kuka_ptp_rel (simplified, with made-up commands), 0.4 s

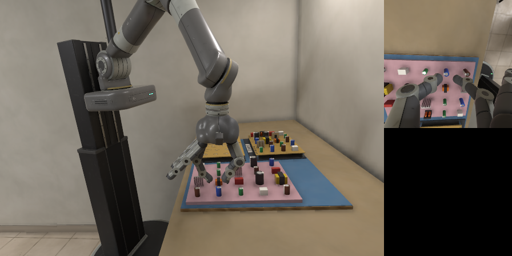R joints 10 53 -21 90 6 51 111, 589 -255 87, -7 -2 -100, -95 -30 7, 23, tips 0 -24 176, 30 124 157, 0 22 178, -30 124 157. Torso joints 902. Base. Camera 780 -785 381, -42 87 -26, 91 40 -10

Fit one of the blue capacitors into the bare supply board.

PTP_REL {A1 -0.03, A2 0.25, A3 0.06, A4 -0.14, A5 0.10, A6 -0.11, A7 0.07}
GRIP(22.8)
